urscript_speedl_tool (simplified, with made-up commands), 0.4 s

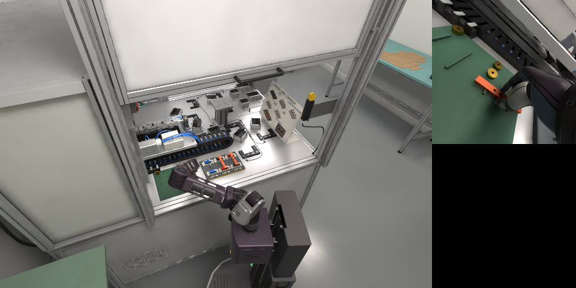R -194 1231 1010, -7 100 -3, -37 0 93, 4, tips 13 27 105, 13 52 106, 5 37 62, -8 33 55, -18 32 50. Base. Camera 1252, 0 69 72, 100 0 0

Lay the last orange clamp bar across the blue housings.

speedl(in_tool([0.001, 0.000, -0.016, 0.00, 0.00, 0.00]), a=5)
rq_move(255)
set_thumb([0.004, 0.028, -0.013])
set_index([0.005, -0.025, -0.012])
set_middle([0.000, 0.001, -0.007])
set_ring([0.000, 0.000, -0.007])
set_little([0.002, 0.000, -0.005])
set_base([0.000, 0.000, 0.000])
